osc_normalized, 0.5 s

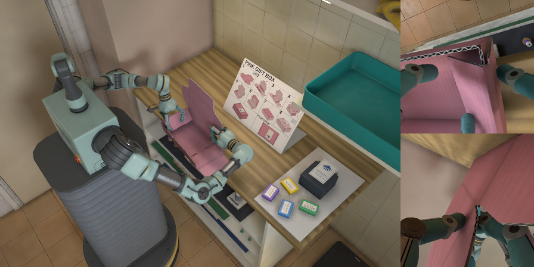R 533 -140 901, 5 98 -20, -99 7 9, 0, tips 0 -10 144, 3 3 141, -7 4 143. L 435 59 856, -1 -24 -97, -20 95 -23, 74, tips 0 44 146, 38 -23 147, -40 -22 146. Base. Camera -184 -1024 2191, 38 53 -76, 77 -63 -5

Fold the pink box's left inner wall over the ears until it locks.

[-0.001, 0.002, 0.001, 0.000, 0.000, 0.000, 0.90, 0.000, 0.000, 0.000, 0.000, 0.000, 0.000, 0.000, 0.000, 0.000, 0.080, 0.057, -0.026, 0.184, -0.063, -0.319, 0.88, 0.000, -0.166, -0.042, -0.190, 0.118, -0.061, 0.196, 0.098, -0.068, 0.000, 0.000, 0.000]
